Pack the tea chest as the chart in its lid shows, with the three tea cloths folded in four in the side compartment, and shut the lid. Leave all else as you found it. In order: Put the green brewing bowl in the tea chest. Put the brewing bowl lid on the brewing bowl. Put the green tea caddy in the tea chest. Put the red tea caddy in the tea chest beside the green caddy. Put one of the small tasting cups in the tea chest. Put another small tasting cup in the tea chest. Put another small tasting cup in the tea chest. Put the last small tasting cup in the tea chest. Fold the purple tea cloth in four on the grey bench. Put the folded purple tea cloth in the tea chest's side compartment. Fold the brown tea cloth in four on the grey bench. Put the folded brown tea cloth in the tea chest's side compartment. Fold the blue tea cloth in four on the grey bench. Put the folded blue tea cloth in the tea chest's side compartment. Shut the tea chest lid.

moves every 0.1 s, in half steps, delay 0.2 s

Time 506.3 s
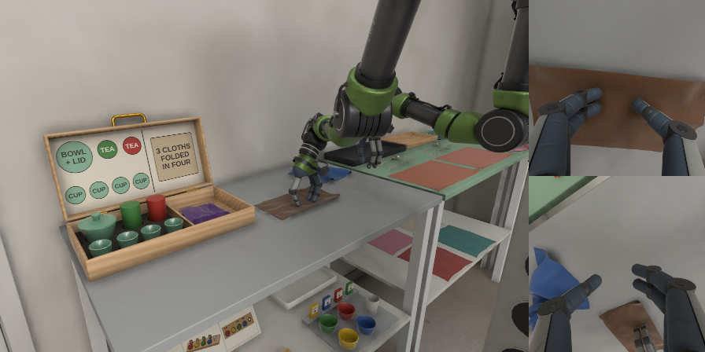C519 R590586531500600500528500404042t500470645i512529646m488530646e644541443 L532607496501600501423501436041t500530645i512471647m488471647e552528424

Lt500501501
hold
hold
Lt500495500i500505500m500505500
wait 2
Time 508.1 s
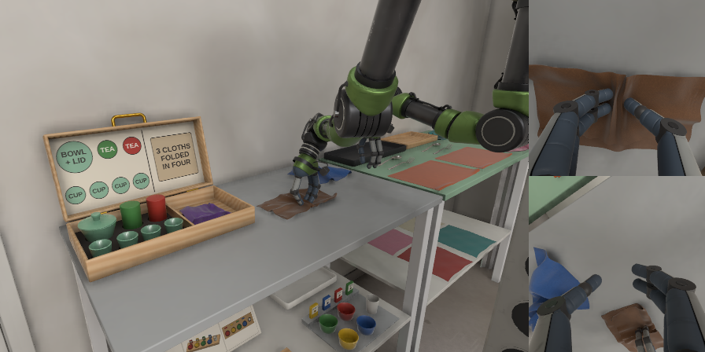C519 R590586531500600500528500404042t500470645i512529646m488530646e644541443 L532607496501600501423501436015t500518645i512487647m488485647e552528424

Lt500495500i500505500m500506500
Lt500495500i500506500m500506500
L499502497t500495500i500506500m500506500
Lt500495500i500506499m500506499
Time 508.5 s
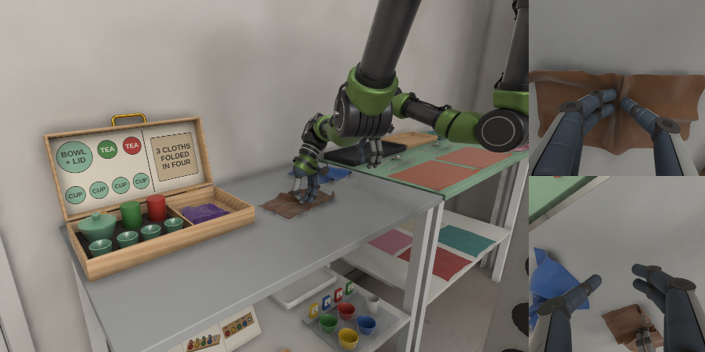C519 R590586531500600500528500404042t500470645i512529646m488530646e644541443 L532607496501600501423501436003t500512645i512492647m488491647e552528424

L500504496t500500499i500503499m500507499
Lt500490496i500510496m500509496
Lt500481490i500516492m500515492
Lt500474486i500521489m500519489
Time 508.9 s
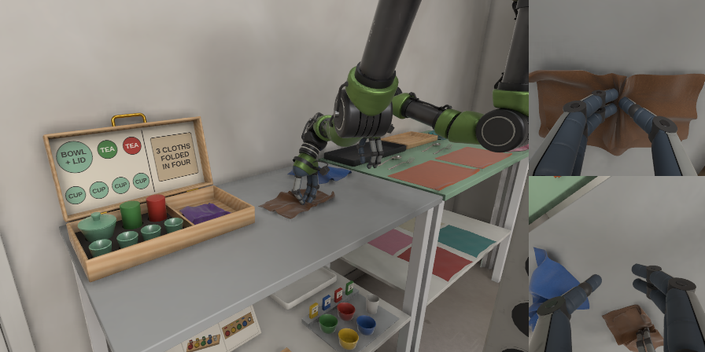C519 R590586531500600500528500404042t500470645i512529646m488530646e644541443 L532607496501600501423502436000t500512646i512494647m488495648e552528424

hold
Lt500477487
hold
hold
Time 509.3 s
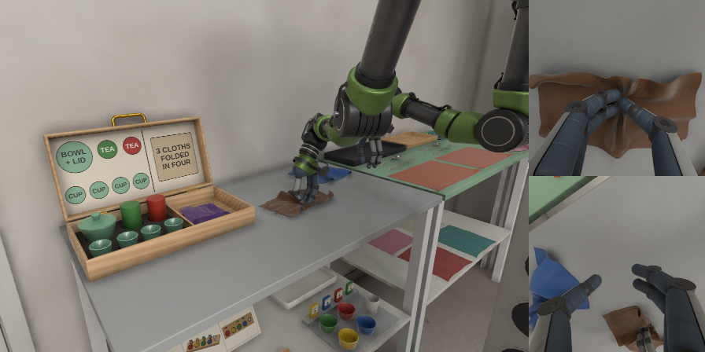C519 R590586531500600500528500404042t500470645i512529646m488530646e644541443 L532607496501600501423501436000t500509645i512496646m488496646e552528424

hold
hold
hold
L499504497
hold
hold
Lt500477488
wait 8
L500490496
L500474496500502500500
L500462496500504500500
L502454497502506501500
L502454497
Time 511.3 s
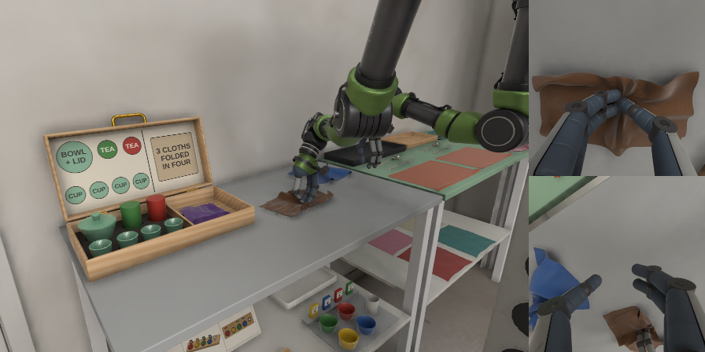C519 R590586531500600500528500404042t500470645i512529646m488530646e644541443 L532605496501600501423501436000t500509645i512497646m488496646e552529423

L502452497499506502500
L499452497
L501456498499506502500
L499468497
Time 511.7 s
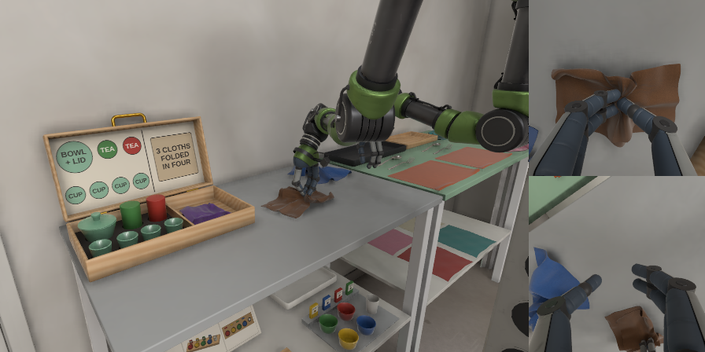C519 R590586531500600500528500404042t500470645i512529646m488530646e644541443 L532599496501600501421501438000t500509645i512497646m488496646e552530421

hold
hold
hold
hold
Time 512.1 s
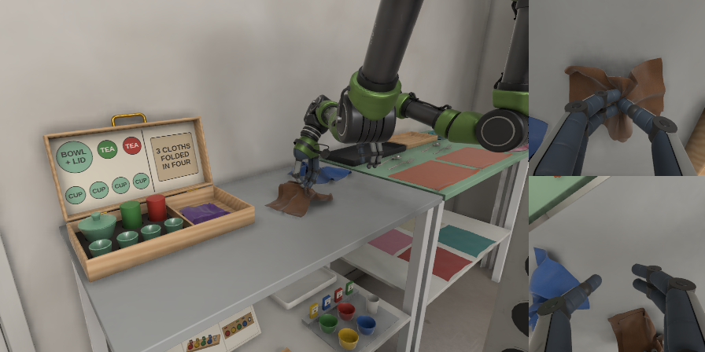C519 R590586531500600500528500404042t500470645i512529646m488530646e644541443 L532593496500600501420500440000t500509645i512497646m488496646e553530420

hold
L498474499503506502500
L498450499507512507500
L497432501511516512500
L496426500513520513500
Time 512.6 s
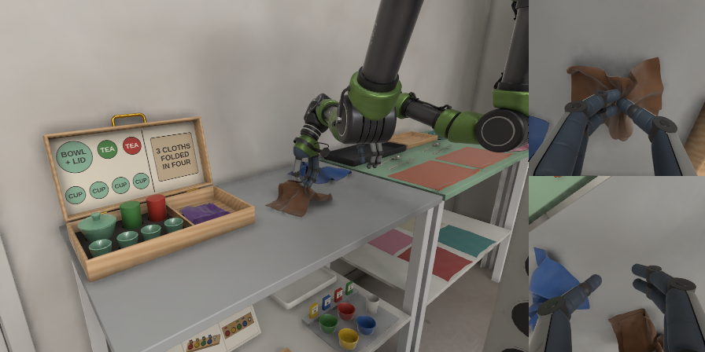C519 R590586531500600500528500404042t500470645i512529646m488530646e644541443 L532590496499600502418500442000t500509645i512497646m488496646e553531419

L496424500513522513500
L494424498513524513500
L493432500509526513500
L490442501503530509500
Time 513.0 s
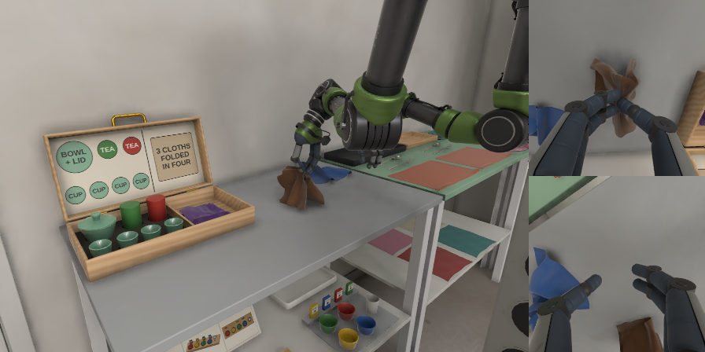C519 R590586531500600500528500404042t500470645i512529646m488530646e644541443 L531580497493599509413498451000t500509645i512497646m488496646e554533415

L489450502500532507500
L487458501498534506500
L488462500498536506500
L488464500498536506500
